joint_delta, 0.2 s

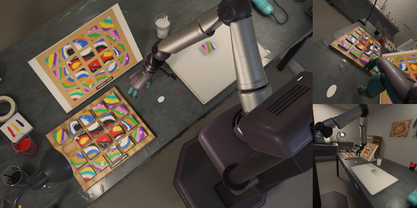R joints 10 57 35 103 20 25 -105, 442 240 74, 0 0 -100, -12 99 0, 55, tips 14 16 124, 21 85 126, 4 85 126, -10 43 56, -22 42 51. Torso joints 709. Base. Camera -64 463 1448, 29 -17 -94, -51 -86 0

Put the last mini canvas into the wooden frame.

R590492490510483554441501t501499500i501500500m500500500r500500500l500500500
